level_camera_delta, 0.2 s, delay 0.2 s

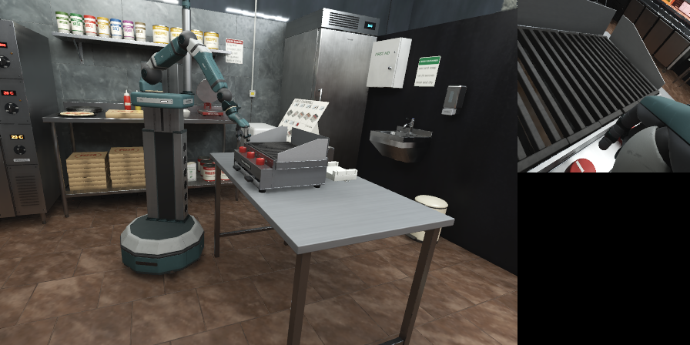R -65 250 1397, 5 99 15, 72 7 -69, 28, tips 15 17 125, 15 76 126, 6 44 74. Base. Camera 1205, 2 29 96, 100 -6 0

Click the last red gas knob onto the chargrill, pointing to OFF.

R500444500500500500506t500496500i500504500m500500500
